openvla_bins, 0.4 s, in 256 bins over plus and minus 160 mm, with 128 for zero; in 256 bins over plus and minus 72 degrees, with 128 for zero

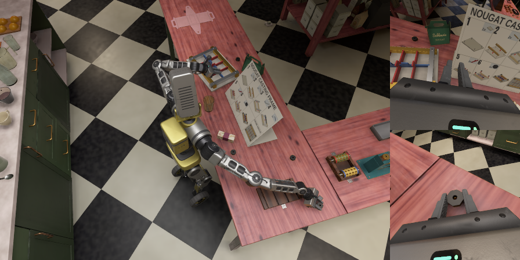R 771 465 1535, 73 59 35, -44 79 -43, 35. L 169 -413 1757, 82 1 57, 32 82 -47, 15. Base. Camera 2547, -3 -49 -87

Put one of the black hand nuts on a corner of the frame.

125 100 92 128 127 126 0 128 128 128 128 128 128 36 128 128 128
